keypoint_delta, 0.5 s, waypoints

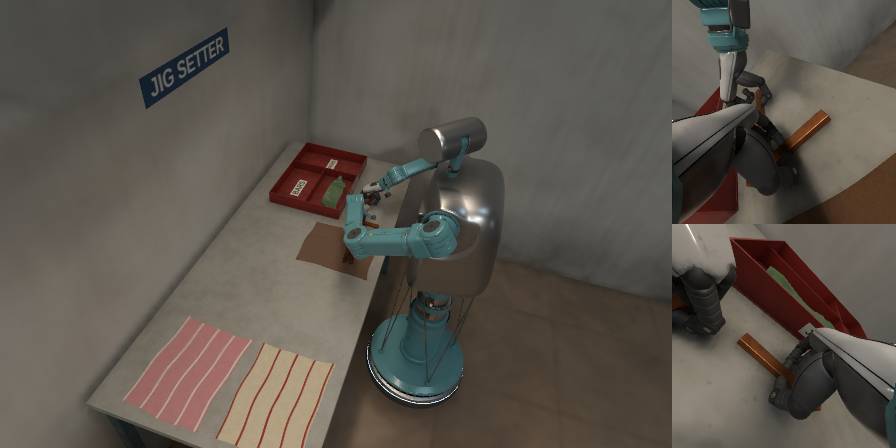R 236 1296 1630, 0 100 1, -90 0 45, 4, tips 18 33 106, 18 59 108, 7 44 63. L 198 1296 1485, 0 100 0, -34 0 -94, 4, tips 18 -33 106, 18 -60 108, 6 -44 63. Base. Camera 1292, 4 66 75, 100 -6 0

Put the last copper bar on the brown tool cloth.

R500480501495500502504500498t501506497i501493497m500500500 L500481500501500504498500496t500494497i501507497m500500500 B500500500
